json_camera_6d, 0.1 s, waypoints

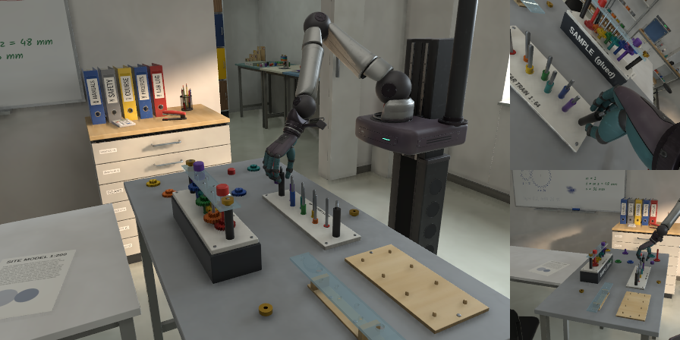R 88 21 1286, 4 94 34, -78 24 -58, 26, tips 15 26 124, 21 68 125, 4 67 125, -13 68 122, -27 70 110. Base. Camera 532, -4 -94 -34
{"arm": {"position": [0.088, 0.021, 1.286], "rotation": [0.631, 0.238, -0.739, -0.775, 0.239, -0.585], "gripper": 0.026, "thumb": [0.015, 0.026, 0.124], "index": [0.021, 0.068, 0.125], "middle": [0.004, 0.067, 0.125], "ring": [-0.013, 0.068, 0.122], "little": [-0.027, 0.070, 0.110]}, "base": [0.000, 0.000, 0.000]}

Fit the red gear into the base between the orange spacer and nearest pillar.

{"arm": {"position": [0.086, -0.046, 1.268], "rotation": [0.637, 0.232, -0.735, -0.770, 0.240, -0.591], "gripper": 0.023, "thumb": [0.015, 0.028, 0.124], "index": [0.021, 0.068, 0.125], "middle": [0.004, 0.067, 0.125], "ring": [-0.012, 0.067, 0.122], "little": [-0.027, 0.069, 0.109]}, "base": [0.000, 0.001, 0.000]}
